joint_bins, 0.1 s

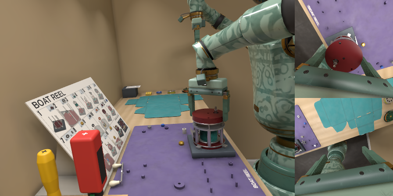R joints 143 52 -97 112 -104 133 -166, 391 -238 371, 0 0 -100, 0 -100 0, 110. L joints 126 63 -121 131 121 -92 153, 388 269 131, 0 1 -100, 87 -49 0, 103. Torso joints 267. Base. Camera 446 907 358, 21 -95 -24, -98 -19 -10

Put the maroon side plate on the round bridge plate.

128 128 128 128 128 128 128 255 126 128 128 128 125 130 128 217 128 128 128 128
